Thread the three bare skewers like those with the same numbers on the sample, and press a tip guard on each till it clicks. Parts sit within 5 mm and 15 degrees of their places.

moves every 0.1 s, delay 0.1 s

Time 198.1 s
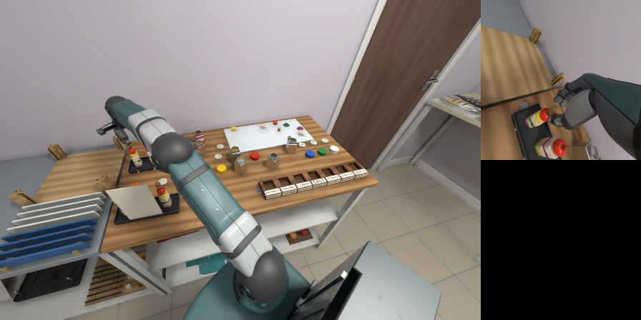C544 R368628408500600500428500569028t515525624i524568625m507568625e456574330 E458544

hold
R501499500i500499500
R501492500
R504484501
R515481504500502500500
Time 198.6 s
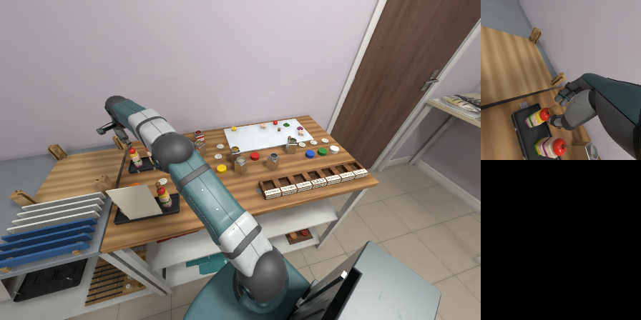C544 R368627408500600500428500569030t515524624i524569626m507569625e456574330 E458544

R529482508500504500500
R543489511500506500500
R552497513500507500500
R555504514500508500500
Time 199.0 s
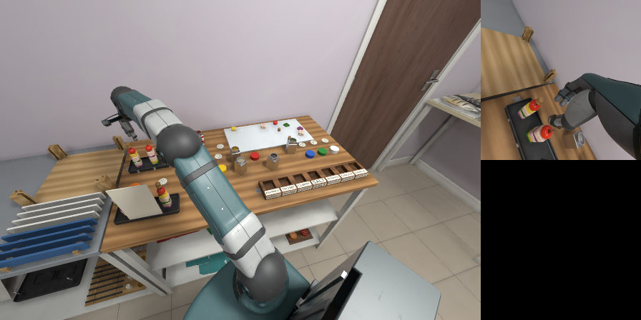C544 R379620411500600500431499573030t515524624i524569626m507569625e463566328 E458544

R555507515500508499500
R555508516500508499500
R555509516500509499500
R556509515500509500500
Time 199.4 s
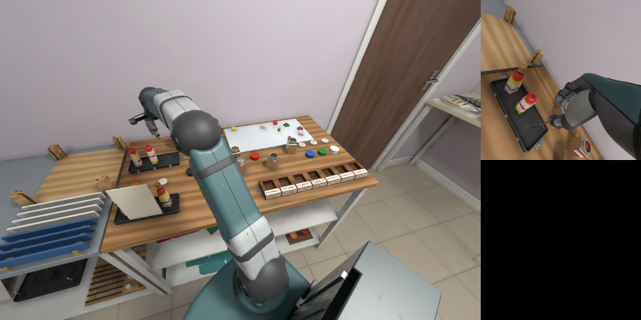C544 R402623417500600501440499580030t515524624i524569626m507569625e475556326 E458544

R556509515500509500500
R556509515499509499500
R556509516499509499500
R555508516500510500500
